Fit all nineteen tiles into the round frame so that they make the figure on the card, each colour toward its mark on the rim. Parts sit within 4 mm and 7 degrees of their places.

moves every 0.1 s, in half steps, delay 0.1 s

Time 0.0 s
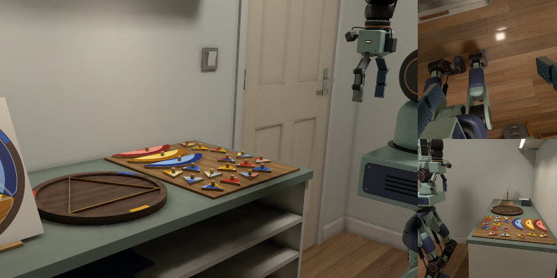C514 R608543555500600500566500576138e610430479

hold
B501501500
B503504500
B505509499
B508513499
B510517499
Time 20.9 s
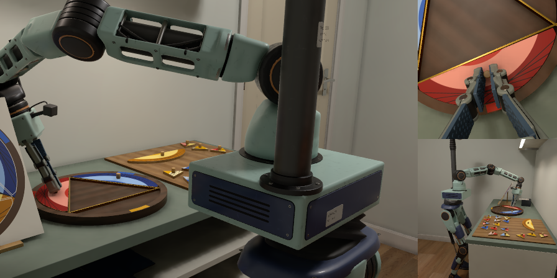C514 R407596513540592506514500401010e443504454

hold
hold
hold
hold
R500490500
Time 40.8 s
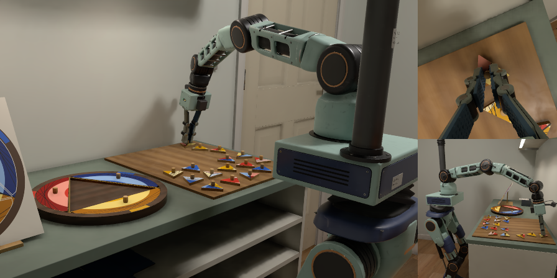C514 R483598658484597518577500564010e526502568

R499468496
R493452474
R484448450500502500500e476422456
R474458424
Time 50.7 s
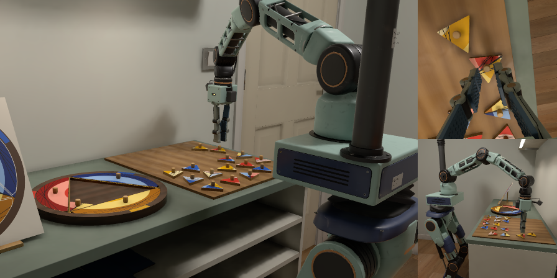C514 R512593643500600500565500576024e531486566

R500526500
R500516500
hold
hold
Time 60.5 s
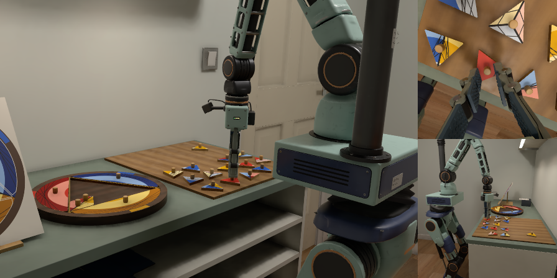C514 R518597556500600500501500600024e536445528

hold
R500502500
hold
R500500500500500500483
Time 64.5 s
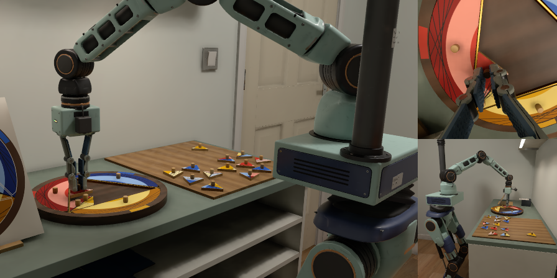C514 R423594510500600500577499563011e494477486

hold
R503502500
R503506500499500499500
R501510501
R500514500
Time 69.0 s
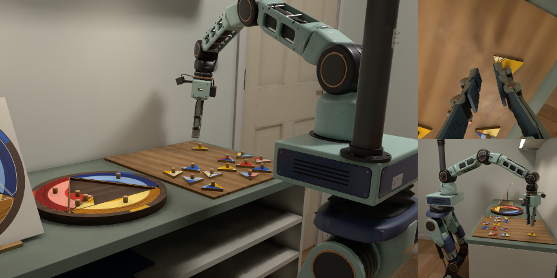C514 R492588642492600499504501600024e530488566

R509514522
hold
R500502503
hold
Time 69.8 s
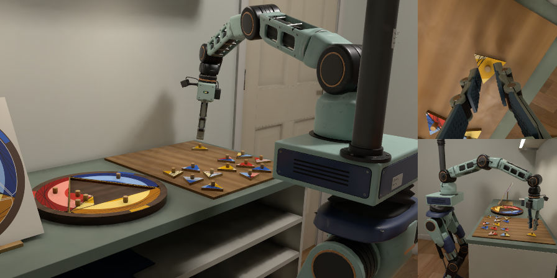C514 R495592648491600500501500600024e532496570

R500532500
R500526500
R500516500
R500508500
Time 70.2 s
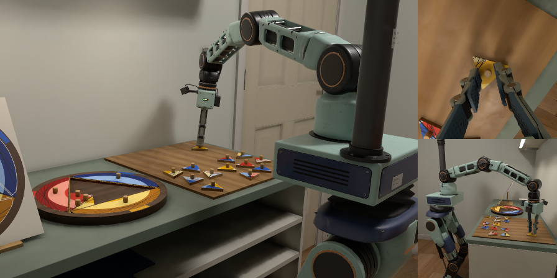C514 R494598648491600500501500600024e532499571

hold
hold
R500500500500500500483
hold
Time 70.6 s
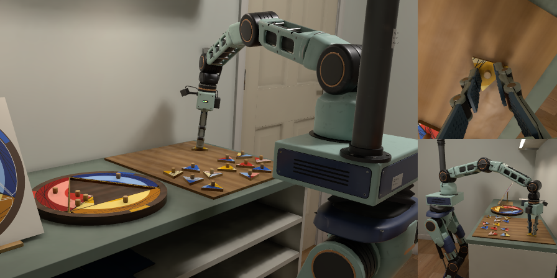C514 R494598648491600500501500600024e532499571

hold
hold
hold
R500498500500500500496
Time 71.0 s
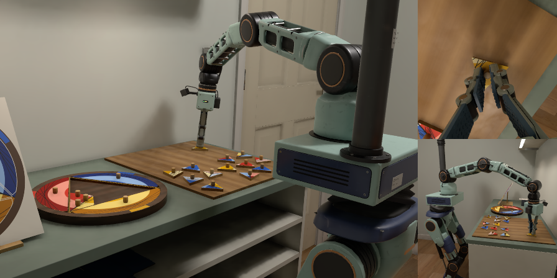C514 R494598648491600500501500600011e532499571

hold
R500500500
hold
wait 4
R500484500
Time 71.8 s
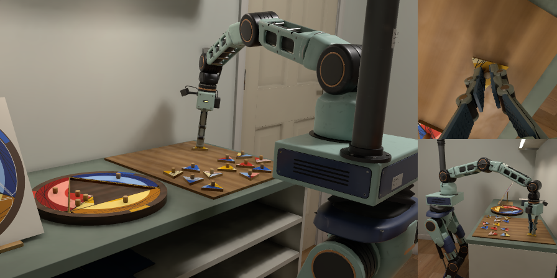C514 R494598648491600500501500600010e532499571

R499468496500502500500
R491452473500506500500
R480448448500512500500
R468458421500518500500
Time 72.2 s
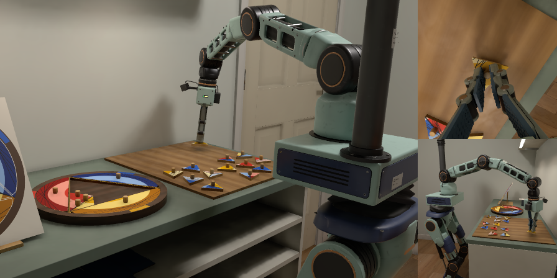C514 R493591644491600500504500600010e531487566

R462478402499524499500
R461492395499528499500
R459498393499528499500e462444429
R461500395499526499500
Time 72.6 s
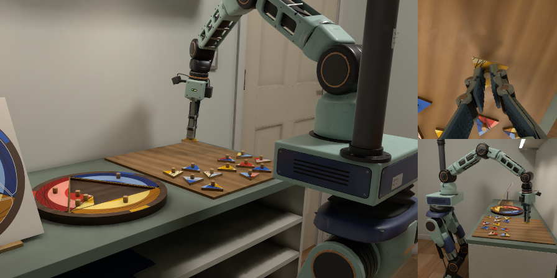C514 R484586623491600503523499597010e524470551

R458500392497528500500
R459500393497528500500
R458500395499528499500
R459500396499526499500
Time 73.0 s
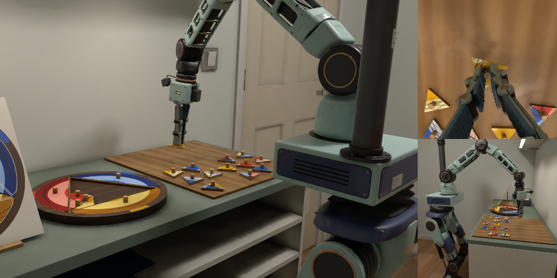C514 R476586602491600504541500591010e520463540

R459500393499526499500
R461500395497528500500
R458500395499528501500
R457500393500526500500
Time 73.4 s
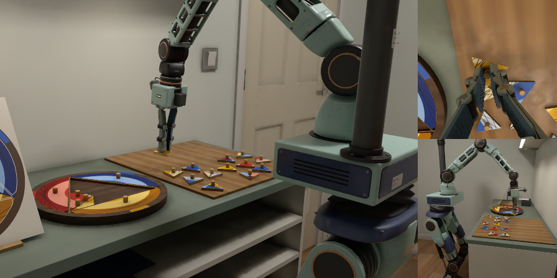C514 R467586579493600505559500581010e515458524

R459500393499526499500e475496420
R459500393499528499500
R459502393499528499500
R461502395500526500500
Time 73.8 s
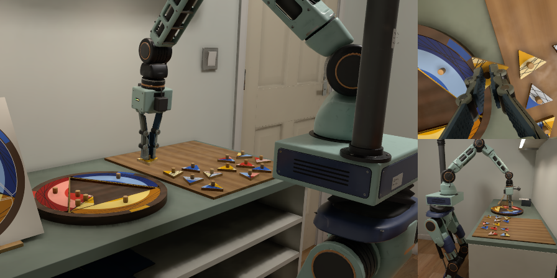C514 R458586556494600507575500567010e510457507

R459500393499528501500
R458498395499528501500
R458500395500526500500
R461506395500526500500
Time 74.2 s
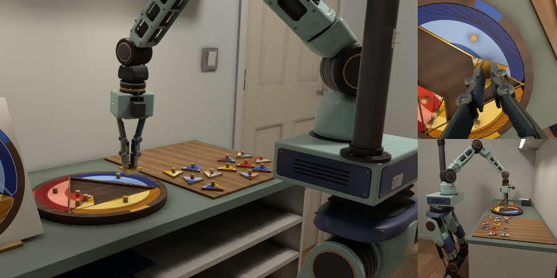C514 R448586532495600507587500549010e507458491

R461510398499526501500
R467518416499522501500
R474528437500516500500
R487530465
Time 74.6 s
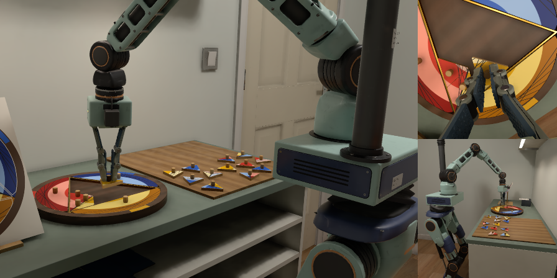C514 R440588511497600509595500532010e505463477

R496524487499502501500
R499512499
R500504500
hold
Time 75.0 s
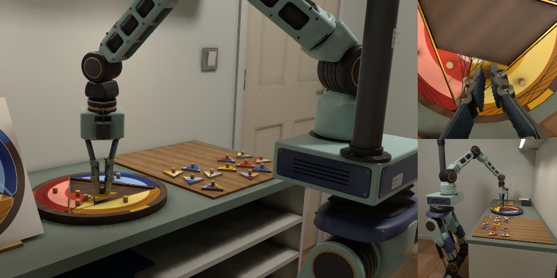C514 R438593506497600509596500529010e503467474

hold
R500504500
R500508500
R500510500e495512491
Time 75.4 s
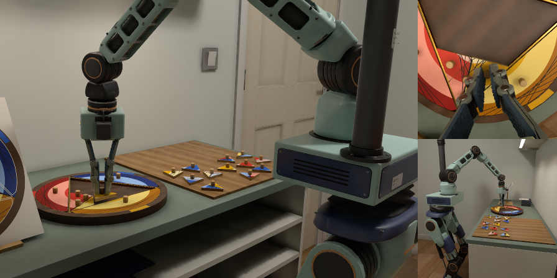C514 R438594506497600508596501529010e503467474

R499512499e495512491
R499510496e494508497
R499506496501500499500e496504498
R499504496e499504499
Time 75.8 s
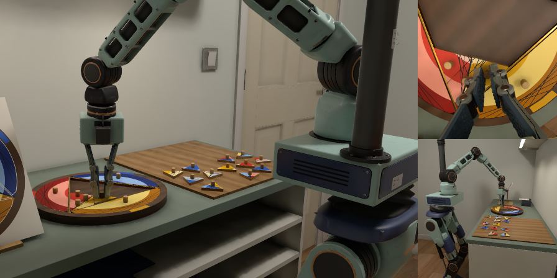C514 R438596506497600508596500529010e502469473

Re499502499
R500502500
hold
hold
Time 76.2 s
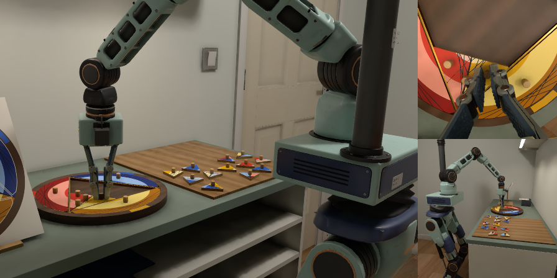C514 R438597505498600509596500529010e501469472

R500502500500500500513
hold
R500500500
hold
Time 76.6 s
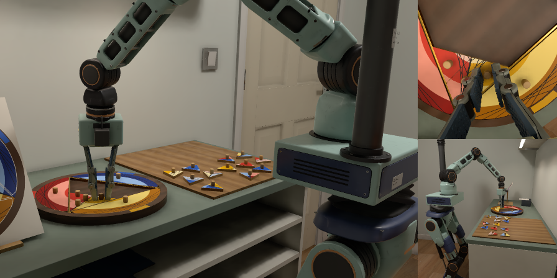C514 R438597505498600509596500529023e501470472

R500496500
R501486501
R507472505500498500500
R528462518499488501500
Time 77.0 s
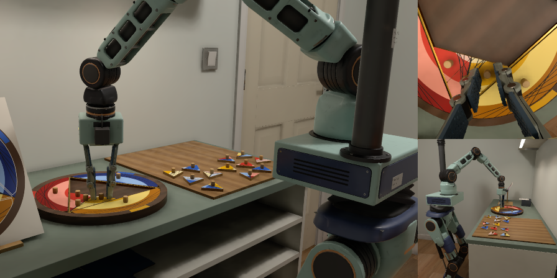C514 R438596506498600509596500529024e502469473

R552458536497478500500
R573472553499468499500
R584486559499460499500
R588496563497458497500
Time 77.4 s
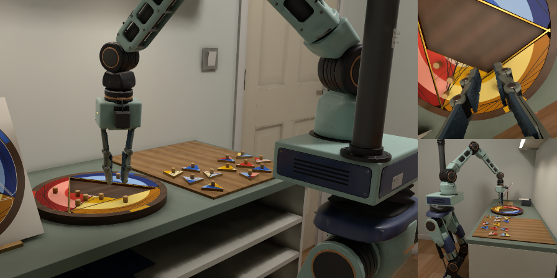C514 R451588514496600507588500547024e512455483

R589498565499458496500
R591500563499458496500
R592500562497456497500
R591500563499456499500
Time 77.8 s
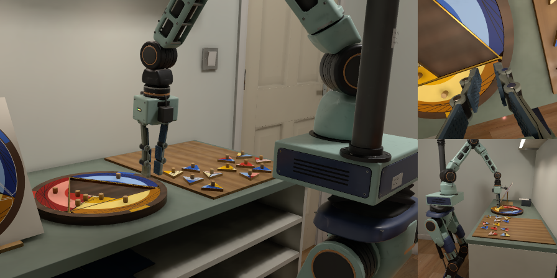C514 R468587526495600504571500570024e518448494

R591500566500456497500e539480554
R589500562499458496500
R591502563499458496500
R592500565502456496500
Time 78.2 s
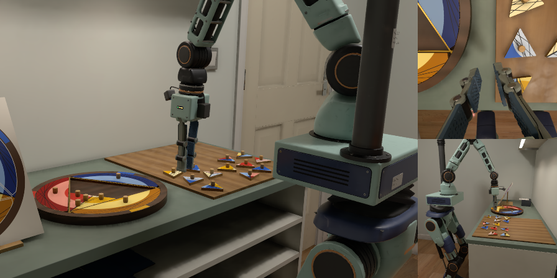C514 R488587540496600502544501590024e527443508

R591500563502456496500
R589500562499458496500
R592502565499456496500
R589502565502456496500
